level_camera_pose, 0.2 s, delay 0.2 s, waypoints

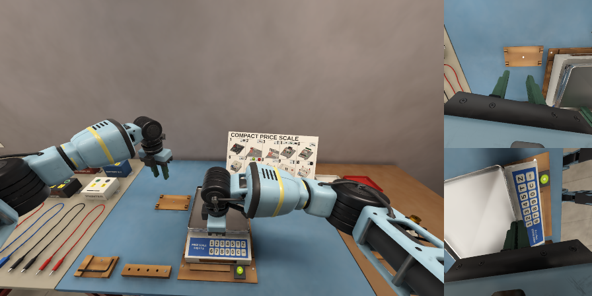R -11 486 262, 1 100 3, -4 3 -100, 3. L -248 426 451, 0 100 -1, 96 0 -29, 36. Base. Camera 602, 0 55 84, 100 0 0
R497621316501600503496503400003 L438606363500600499596500471036 B500500500

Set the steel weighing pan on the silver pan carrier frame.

R497622316501600504496504400013 L438606363501600499596499471036
